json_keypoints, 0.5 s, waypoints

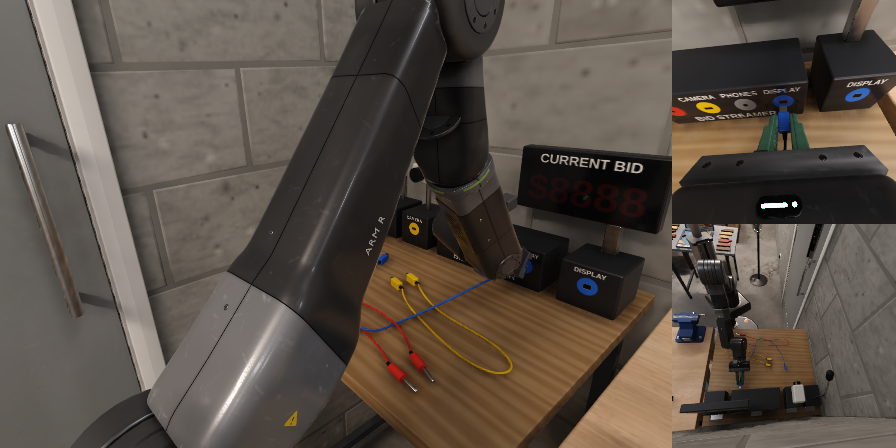R 660 -327 59, 62 -51 -60, -63 -77 0, 16. Base. Camera -74 -157 420, 91 23 -35, 23 -97 -5
{"arm": {"points": [585.5, -265.7, 130.0, 671.3, -312.9, 58.5, 648.6, -340.6, 58.5]}, "base": [0.0, 0.0, 0.000]}

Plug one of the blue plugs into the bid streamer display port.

{"arm": {"points": [595.3, -273.7, 130.3, 678.9, -323.7, 58.8, 660.7, -346.0, 58.8]}}
